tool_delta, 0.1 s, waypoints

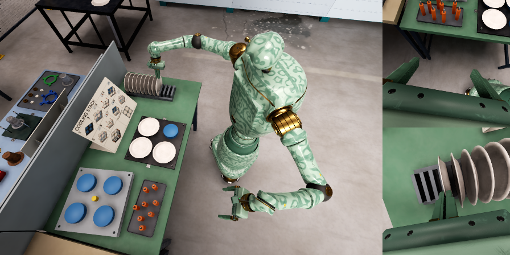R -266 978 976, -4 96 -26, -98 0 18, 2. L 129 887 100, -64 76 8, 25 11 96, 110. Base. Camera 1127, -2 87 49, 100 2 0

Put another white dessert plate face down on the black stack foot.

R513498459499500499498 L500500500500499499500 B500500500
